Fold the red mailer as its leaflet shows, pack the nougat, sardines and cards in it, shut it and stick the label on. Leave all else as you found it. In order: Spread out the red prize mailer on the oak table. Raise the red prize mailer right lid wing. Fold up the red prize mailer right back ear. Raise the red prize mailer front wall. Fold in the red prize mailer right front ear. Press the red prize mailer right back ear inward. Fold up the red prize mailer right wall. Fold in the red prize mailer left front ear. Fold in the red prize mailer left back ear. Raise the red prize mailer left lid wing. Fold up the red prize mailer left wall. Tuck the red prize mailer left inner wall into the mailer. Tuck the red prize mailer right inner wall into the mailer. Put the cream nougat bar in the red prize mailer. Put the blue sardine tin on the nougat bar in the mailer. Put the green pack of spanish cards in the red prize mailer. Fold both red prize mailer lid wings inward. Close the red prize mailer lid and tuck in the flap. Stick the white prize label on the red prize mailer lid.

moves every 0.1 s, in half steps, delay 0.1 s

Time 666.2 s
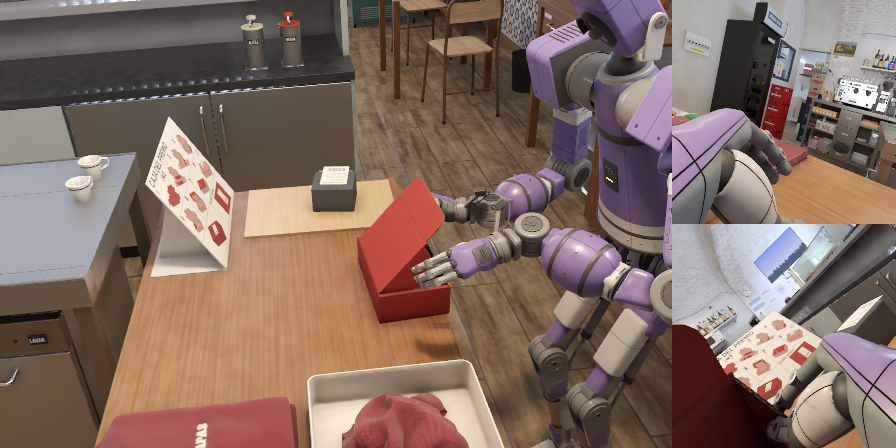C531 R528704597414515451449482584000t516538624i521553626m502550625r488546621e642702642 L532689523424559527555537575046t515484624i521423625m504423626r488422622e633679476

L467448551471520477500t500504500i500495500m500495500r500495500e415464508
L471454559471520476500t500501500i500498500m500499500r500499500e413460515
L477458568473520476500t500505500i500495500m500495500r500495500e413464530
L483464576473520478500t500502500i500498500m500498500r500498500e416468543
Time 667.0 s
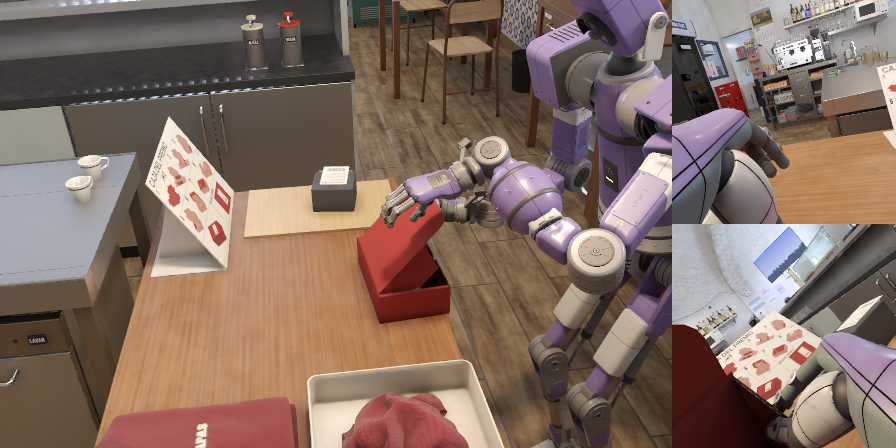C531 R528704597414515451449482584000t516538624i522552626m502549625r488546621e642702642 L524673552454588515584537540063t515492625i521414625m504414626r488413622e597665493

L494490606477518479500e433464594
L495492609477516479500e442464598
L496494611476516481500e450460605
L498496605478516483500e459452597
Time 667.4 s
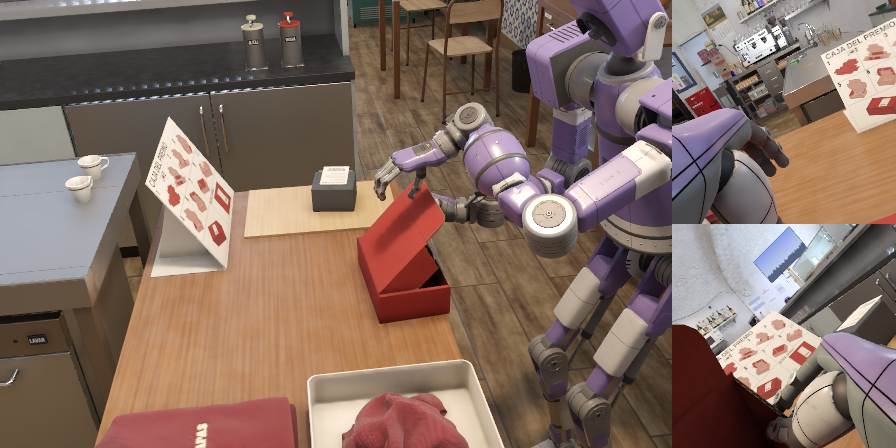C531 R528704597414515451449482584000t516538624i522552626m502549625r488546621e642702642 L523671575470595502593529523064t515492625i521413625m504414626r488413622e585657514

L500498568487510488500e475464560
hold
R499510496
hold
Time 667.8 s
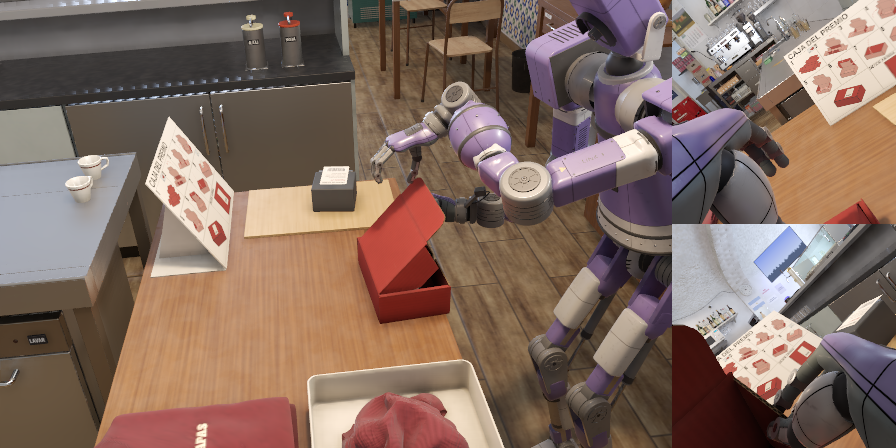C531 R528704597414515451449482584000t516538624i522552626m502549625r488546621e642702642 L524671586476597496596524515064t515492625i521413625m504414626r488413622e581652522

L502504501
L518518503501500498500e499494489
L536532504502500494500e498486485
L539540502503498490500e498488485
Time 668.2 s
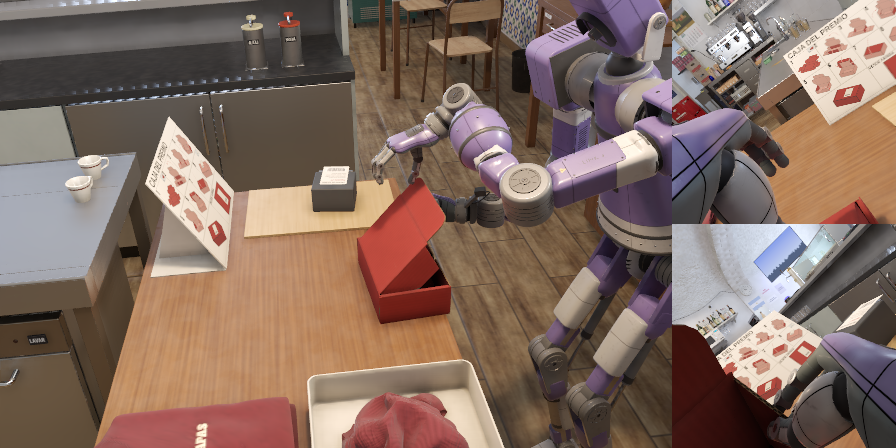C531 R528704597414515451449482584000t515538624i522552626m502549625r488546621e642702642 L526674586477597496596523515064t515492625i521413625m504414626r488413622e581651521

L531544502502498486500e502502492
Rr501499500 L522550504502500486500t500504500e507518498
L514554502501500488500e509524498
L506558500501500490500t500506500
